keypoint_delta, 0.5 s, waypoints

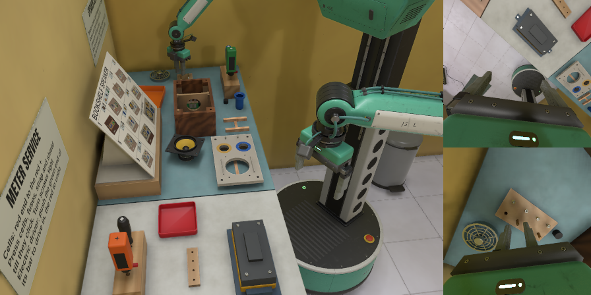R -212 907 1629, 0 100 0, 78 0 -63, 28. L 218 629 619, 0 100 0, -60 0 80, 110. Base. Camera 963, -1 65 76, 100 1 0

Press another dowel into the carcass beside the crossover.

R501507498499499502499500502 L501500500499500500499500500 B500500500
